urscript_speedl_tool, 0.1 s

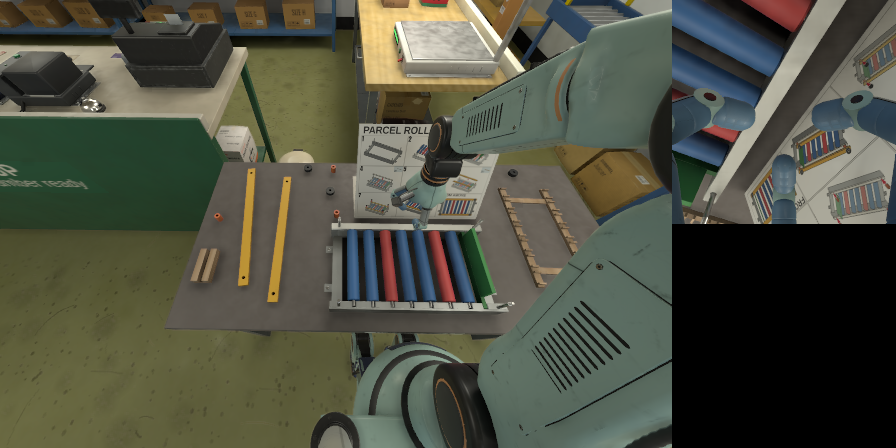R 212 522 333, -1 100 0, 2 0 100, 43, tips 0 -30 133, 25 14 133, -25 15 133. Base. Head 1 60. Camera 645, 0 87 50, 100 0 0

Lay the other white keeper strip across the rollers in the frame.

speedl(in_tool([0.000, 0.001, -0.008, 0.00, 0.00, 0.00]), a=5)
rq_move(178)
set_thumb([0.000, 0.000, 0.000])
set_index([0.000, 0.000, 0.000])
set_middle([0.000, 0.000, 0.000])
set_base([0.000, 0.000, 0.00])
set_head([0.00, 0.00])
